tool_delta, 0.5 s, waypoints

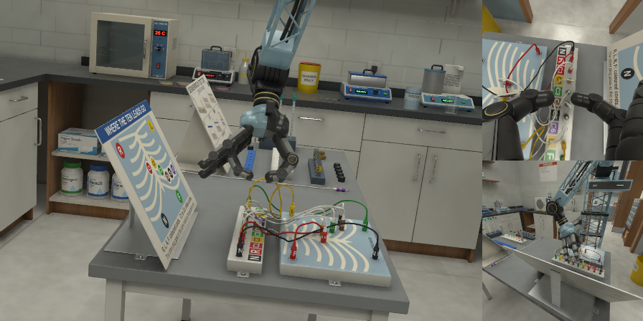R 73 352 1277, -3 81 -58, -100 -3 1, 25, tips 0 -25 157, 30 123 158, 0 23 160, -30 123 158. Camera 1298, 2 24 97, 100 -9 0

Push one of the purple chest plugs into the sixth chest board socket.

R402426421468458556501t500500500i500501499m500501500r500501499
